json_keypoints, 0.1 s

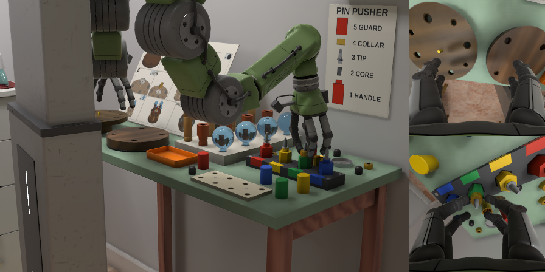R 471 -105 70, 15 -2 -99, 18 98 0, 27, tips 18 -22 147, 18 22 147, -18 21 146, -18 -21 146. L 196 494 109, 0 0 -100, 34 -94 0, 126, tips 18 74 147, 18 -74 147, -18 -74 147, -18 74 147. Base. Camera -422 -1125 448, 49 84 -25, 86 -50 0
{"right": {"points": [453.1, -102.6, 188.9, 466.3, -128.8, 70.1, 475.0, -82.1, 70.3], "thumb": [18.1, -21.6, 146.5], "index": [18.4, 21.9, 146.7], "middle": [-18.4, 21.4, 146.2], "ring": [-18.4, -21.0, 146.1]}, "left": {"points": [196.3, 494.1, 229.1, 221.2, 425.6, 109.0, 171.2, 562.8, 109.2], "thumb": [18.4, 74.0, 146.6], "index": [18.4, -74.1, 146.5], "middle": [-18.4, -74.1, 146.5], "ring": [-18.4, 74.1, 146.5]}, "base": [0.0, 0.0, 0.000]}

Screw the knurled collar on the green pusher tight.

{"right": {"points": [453.8, -103.6, 189.3, 477.2, -121.0, 70.5, 463.9, -75.5, 70.7], "thumb": [18.1, -22.1, 147.0], "index": [18.4, 21.8, 146.8], "middle": [-18.4, 21.5, 146.2], "ring": [-18.4, -21.1, 146.0]}, "left": {"points": [195.9, 494.0, 229.2, 220.9, 425.6, 109.1, 170.8, 562.8, 109.3]}}
